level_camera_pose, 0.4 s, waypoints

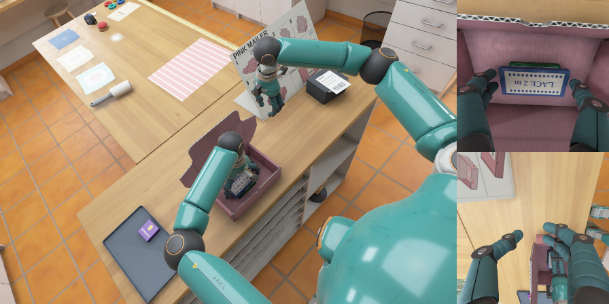R 12 672 618, -5 100 7, 68 9 -73, 32, tips 0 -25 145, 12 25 147, -12 24 147. L -99 824 420, 0 100 -1, -73 0 -69, 119, tips 0 70 146, 12 -66 147, -12 -66 147. Base. Camera 1697, -15 82 55, 98 18 0
R503668405495600507568509427032t500500500i500500500m500500500 L475706355500600499427500431119t500500500i500500500m500500500 B500500500

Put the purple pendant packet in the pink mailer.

Ri500501500 L475697355500600500427500431120i500499500m500499500
